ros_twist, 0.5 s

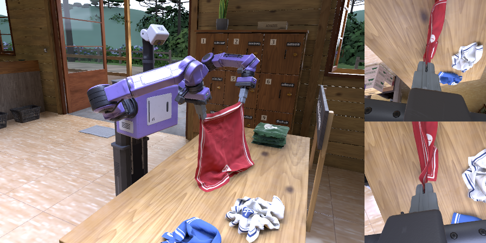R 495 -152 1139, 4 41 -91, 100 0 4, 2. L 497 229 1140, 4 -41 -91, 96 -24 15, 2. Base. Camera 1024 -1007 1414, -57 77 -29, 80 60 2

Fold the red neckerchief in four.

right_twist: {linear: {x: -0.102, y: 0.000, z: -0.073}, angular: {x: -0.01, y: 0.12, z: -0.01}}
right_gripper: {position: 0.000}
left_twist: {linear: {x: -0.101, y: -0.001, z: -0.073}, angular: {x: 0.00, y: 0.09, z: -0.08}}
left_gripper: {position: 0.000}
cmd_vel: {linear: {x: 0.000, y: 0.000}, angular: {z: 0.000}}
